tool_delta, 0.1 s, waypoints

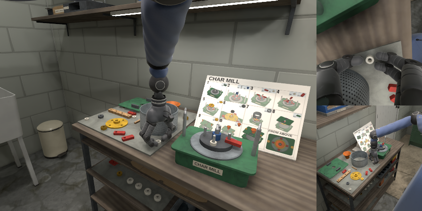R 6 419 666, 1 100 1, -83 1 -55, 28, tips 0 -26 158, 15 25 160, -15 24 160. Base. Camera 433, 0 35 94, 100 -1 0

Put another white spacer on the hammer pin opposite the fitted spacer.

R500500500500500500489t500505500i500493500m500494500 B500500500
